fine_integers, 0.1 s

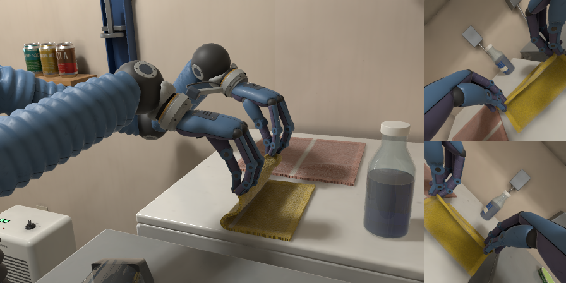R 820 165 84, 30 10 -95, 94 16 31, 0, tips 14 30 144, 23 44 143, 6 46 142, -10 42 138. L 820 346 84, 30 -10 -95, -94 14 -32, 0, tips 14 -32 144, 24 -44 142, 5 -47 143, -10 -42 138. Camera 1053 -429 371, -41 86 -31, 91 42 -5
82032,16532,8384,18962,22566,4143,5,1424,2983,14398,2310,4401,14285,587,4574,14216,-1037,4161,13760,81978,34561,8447,-19103,22413,-4154,0,1444,-3210,14384,2422,-4426,14248,547,-4714,14252,-1028,-4167,13758

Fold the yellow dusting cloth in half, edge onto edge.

85161,16468,6890,18541,22100,4975,0,1554,4250,14322,2077,3601,13922,627,4218,14048,-1037,4155,13762,85045,34560,6899,-18655,21928,-4920,13,1593,-4552,14298,2154,-3677,13880,537,-4316,14039,-1029,-4161,13760
